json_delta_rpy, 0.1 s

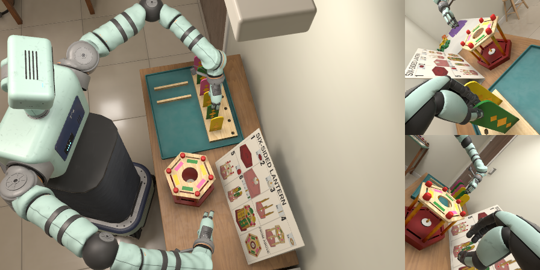R 585 -161 200, -3 32 -95, 7 94 32, 25, tips 13 21 104, 18 58 105, 3 59 105. L 512 299 168, -3 5 -100, -44 89 6, 0, tips 13 -33 105, 20 -46 106, 6 -45 106. Base. Camera 601 -368 1439, -7 38 -92, 97 23 2

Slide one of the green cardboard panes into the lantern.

{"left": {"position": {"x": -1.4, "y": -2.0, "z": 10.9}, "rotation": {"roll": 0.1, "pitch": -0.3, "yaw": -0.2}}}
